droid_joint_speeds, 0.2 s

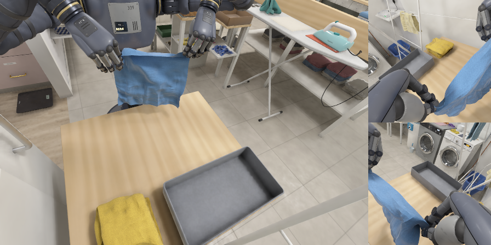R joints 80 47 -48 117 87 -87 51, 464 -108 1097, -16 31 -94, 92 39 -3, 0, tips 14 39 125, 22 48 125, 5 53 127, -12 47 122, -27 49 109. L joints 107 56 -81 118 97 -69 50, 463 119 1097, -15 -28 -95, -92 38 3, 0, tips 13 -43 124, 22 -47 125, 8 -51 126, -13 -47 122, -27 -48 109. Torso joints 626. Base. Camera 929 -160 1389, -52 36 -77, 44 89 12

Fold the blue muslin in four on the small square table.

[0.00, 0.00, 0.00, 0.00, 0.00, 0.00, -0.01, 1.00, 0.000, 0.000, 0.000, 0.000, 0.000, 0.000, 0.000, 0.000, 0.000, 0.000, 0.000, 0.000, 0.000, 0.000, 0.000, 0.00, -0.01, 0.00, 0.00, 0.00, 0.00, 0.00, 1.00, 0.000, 0.000, 0.000, 0.000, 0.000, 0.000, 0.000, 0.000, 0.000, 0.000, 0.000, 0.000, 0.000, 0.000, 0.000, 0.000, 0.000, 0.000, 0.00]
